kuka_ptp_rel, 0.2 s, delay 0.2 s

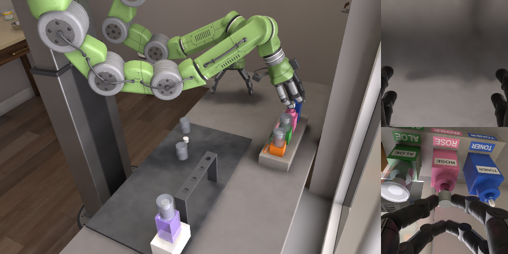R joints -27 28 36 56 131 112 76, 680 41 901, 50 1 -86, 0 100 1, 12, tips 18 -13 146, 18 15 146, -18 6 143, -18 -4 143. L joints 12 -33 80 67 129 151 -60, 429 228 801, 3 -17 -99, 99 16 0, 126, tips 18 74 147, 18 -74 147, -18 -74 147, -18 74 147. Torso joints 603. Base. Camera 687 -863 1453, -31 74 -59, 94 34 -6

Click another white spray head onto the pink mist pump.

R: PTP_REL {A1 0.01, A2 -0.10, A3 -0.38, A4 0.04, A5 0.31, A6 -0.58, A7 0.38}
R: GRIP(0.0)
L: PTP_REL {A1 -0.01, A2 0.09, A3 -0.02, A4 -0.09, A5 -0.01, A6 0.00, A7 0.01}
